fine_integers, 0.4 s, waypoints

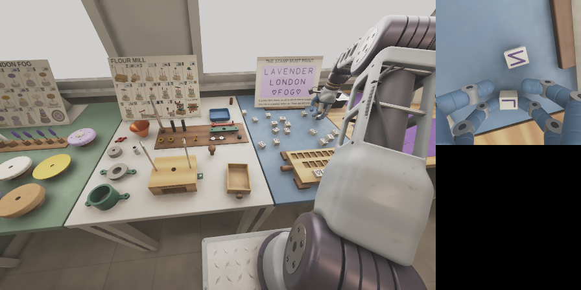R 918 -410 25, 0 0 -100, 95 -32 0, 33, tips 18 -25 131, 18 24 131, -18 20 147, -18 -20 147. Base. Camera 322 182 489, 67 -7 -73, -10 -99 0
91766,-41013,2503,-25536,-18288,-24,3300,1842,-2475,13054,1842,2425,13060,-1842,2002,14743,-1842,-2023,14723,0,0,0

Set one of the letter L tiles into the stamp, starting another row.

90848,-40755,6309,-26554,-16775,-24,3336,1842,-2480,13051,1842,2447,13070,-1842,1396,14569,-1842,-1408,14540,1,16,0
